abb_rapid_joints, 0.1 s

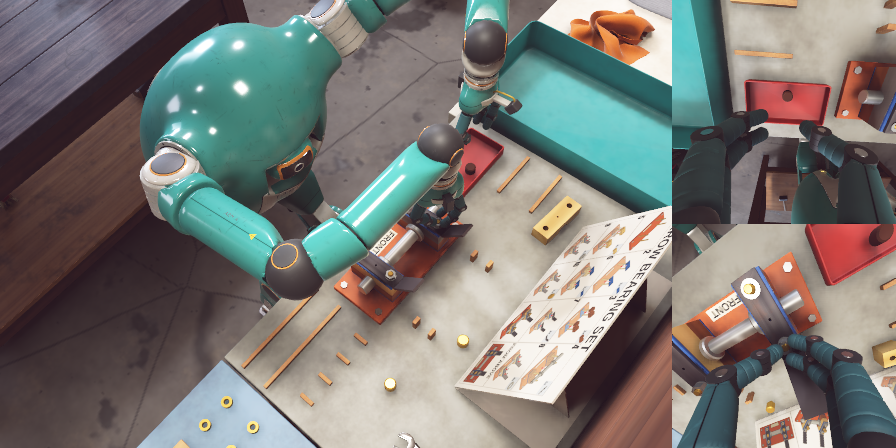R joints 126 35 -70 89 -79 97 -157, 469 48 106, 0 1 -100, 48 88 1, 3, tips 0 -9 143, 12 12 145, -12 9 145. L joints 147 88 -99 120 -64 89 -32, 420 238 142, -1 0 -100, -2 -100 0, 34, tips 0 26 145, 12 -25 146, -12 -25 147. Torso joints 367. Base. Camera 816 -483 1209, -39 32 -86, 76 64 -11
T_ROB_R: MoveAbsJ [126.3,34.8,-70.2,89.3,-78.6,96.9,-157.5], vmax, fine, tool0;
T_ROB_R: g_MoveTo 3.0;
T_ROB_R: Set_thumb [0.0,-9.5,143.0];
T_ROB_R: Set_index [11.5,12.0,145.3];
T_ROB_R: Set_middle [-11.5,9.3,145.0];
T_ROB_L: MoveAbsJ [147.0,87.8,-99.1,120.4,-63.5,88.7,-31.8], vmax, fine, tool0;
T_ROB_L: g_MoveTo 33.8;
T_ROB_L: Set_thumb [0.0,25.8,145.1];
T_ROB_L: Set_index [11.5,-25.2,146.2];
T_ROB_L: Set_middle [-11.5,-25.1,146.8];
Set_torso [366.7];
Set_base [0.0,0.0,0.0];

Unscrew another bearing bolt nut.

T_ROB_R: MoveAbsJ [127.1,34.9,-71.2,89.3,-77.5,96.3,-136.9], vmax, fine, tool0;
T_ROB_R: g_MoveTo 22.8;
T_ROB_R: Set_thumb [0.0,-21.1,145.8];
T_ROB_R: Set_index [11.5,18.4,146.5];
T_ROB_R: Set_middle [-11.5,20.8,147.0];
T_ROB_L: MoveAbsJ [147.0,87.8,-99.0,120.4,-63.5,88.7,-31.8], vmax, fine, tool0;
T_ROB_L: g_MoveTo 33.6;
T_ROB_L: Set_thumb [0.0,25.7,145.0];
T_ROB_L: Set_index [11.5,-25.1,146.1];
T_ROB_L: Set_middle [-11.5,-25.8,146.5];
Set_base [-0.1,0.0,0.0];
